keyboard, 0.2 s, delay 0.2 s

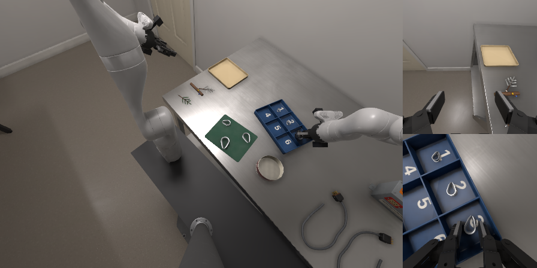R 447 652 306, 1 94 34, 100 0 -3, 30. L -153 517 690, 62 68 40, 58 -6 -81, 85. Camera 685, 0 90 43, 100 0 0

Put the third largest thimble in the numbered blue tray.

R> a1 r14 x1
